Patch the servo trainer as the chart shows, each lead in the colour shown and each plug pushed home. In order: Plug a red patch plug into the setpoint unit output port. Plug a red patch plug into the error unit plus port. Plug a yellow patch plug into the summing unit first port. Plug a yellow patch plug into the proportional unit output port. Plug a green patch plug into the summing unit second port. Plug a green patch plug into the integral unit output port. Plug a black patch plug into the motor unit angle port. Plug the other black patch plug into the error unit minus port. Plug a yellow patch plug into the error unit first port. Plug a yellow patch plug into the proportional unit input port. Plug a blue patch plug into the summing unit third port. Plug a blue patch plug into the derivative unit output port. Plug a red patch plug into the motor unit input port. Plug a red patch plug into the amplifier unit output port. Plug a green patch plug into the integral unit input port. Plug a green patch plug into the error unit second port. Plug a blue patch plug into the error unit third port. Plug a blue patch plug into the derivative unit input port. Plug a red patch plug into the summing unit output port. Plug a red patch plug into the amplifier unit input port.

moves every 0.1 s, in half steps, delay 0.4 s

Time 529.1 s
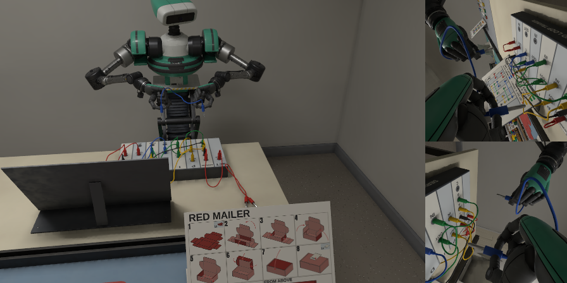C529 R443675639520549415597500523001t518534606i518556608m506545563r490543556l478542551e347666724 L489677645504545411600503507003t516467607i518443608m506455563r490457556l478458551e560665754

R503548497513496504500 L499564499499496504500
R501534499509498503500 L500546500
R500518500 L501524501
hold
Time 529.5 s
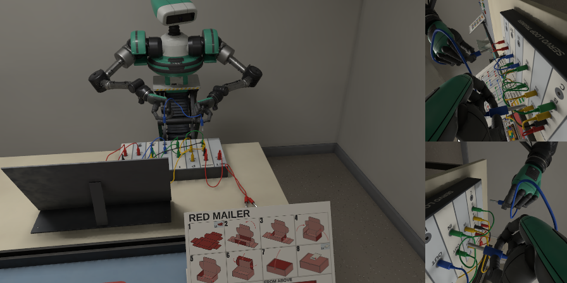C529 R445688637522560423596500527001t518534606i518556608m506545563r490543556l478542551e352669721 L487694643506545411599508510002t516467607i518443608m506455563r490457556l478458551e557673755

R500498500
L500500500
hold
L500500500
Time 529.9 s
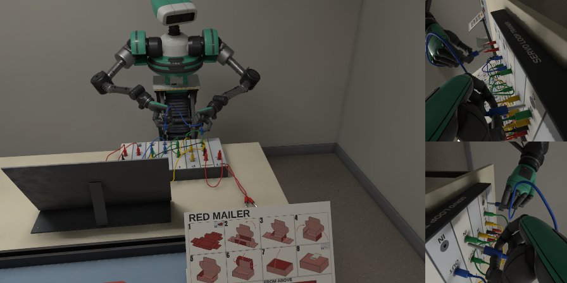C529 R446697637522566428596500529001t518534606i518556608m506545563r490543556l478542551e354670721 L487705642507545411599510512002t516467607i519443607m506455563r490457556l478458551e555677757

L499506501
L497512503499500501500
L499512501
L500510500
L500510500
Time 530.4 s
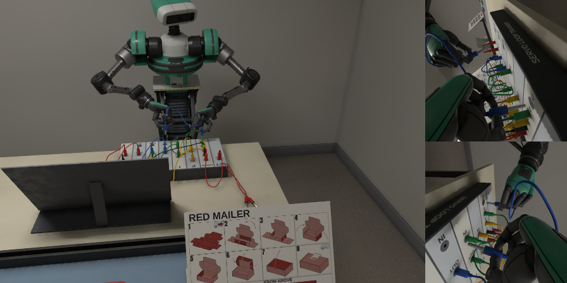C529 R446697637522566428596500529001t518534606i518556608m506545563r490543556l478542551e354670721 L487705642507545411599510512002t516467607i519443607m506455563r490457556l478458551e555677757

L499512501
hold
hold
hold
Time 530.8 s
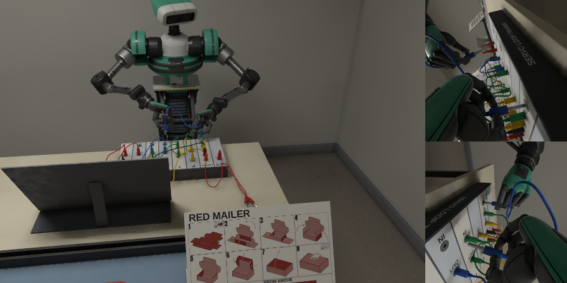C529 R446697637522566428596500529001t518534606i518556608m506545563r490543556l478542551e354670721 L487708643506544411599510512002t516467607i519443607m506455563r490457556l478458551e554679757

hold
hold
L501502499504500501500t502492496i502507497
L503506500507500501500t502491495
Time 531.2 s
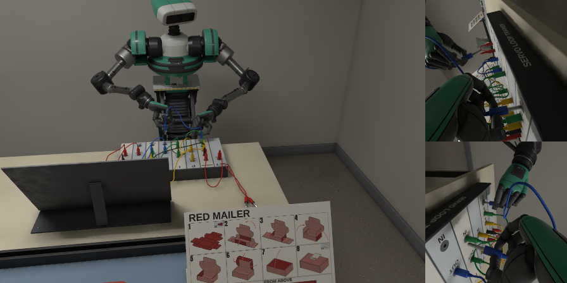C529 R446697637522566428596500529001t518534606i518556608m506545563r490543556l478542551e354670721 L487709643506544411599510512002t516467607i519443607m506455563r490457556l478458551e554679757

L503510500i501508496
L501512501503500500500
L501516501t502490495
L501518501t502488494i502510494
L500520500t502487493i502512493
R500500500 L500520500t503485492i503513492
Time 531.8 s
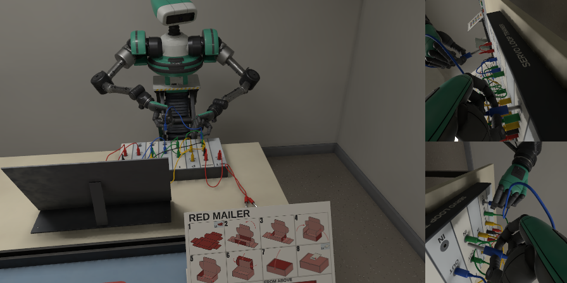C529 R446697637522566428596500529001t518534606i519556608m506545563r490543556l478542551e354670721 L487710642506547412599511512002t516466606i519443608m506455563r490457556l478458551e554678756

L499524501t503484491i500515491
L500526503t505482490i499516489
L499526501t507483491
L500530500
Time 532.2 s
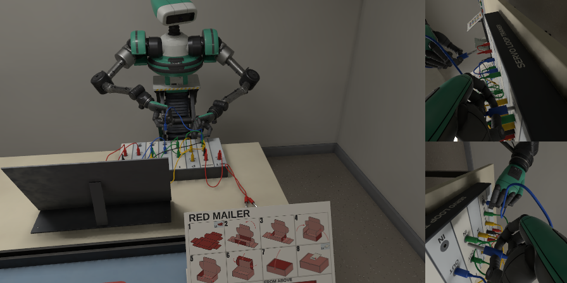C529 R446697637522566428596500529001t518534606i519556608m506545563r490543556l478542551e354670721 L487712642506547412599511512002t515466606i524443608m506455563r490457556l478458551e554678756

L499530501
L499526501
L499522501
L499520501
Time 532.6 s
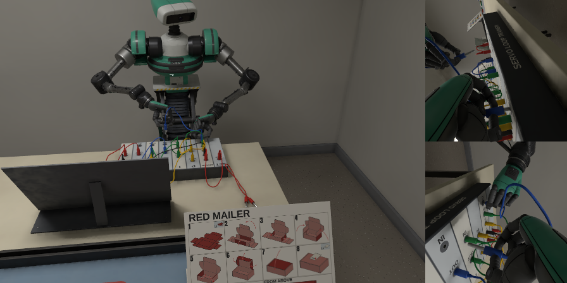C529 R446696637522566428596500529001t518534606i519556608m506545563r490543556l478542551e354670721 L488714643506547412599511512001t512465605i519443607m506455563r490457556l478458551e553678756

hold
L499516501
L499510501
L499502501
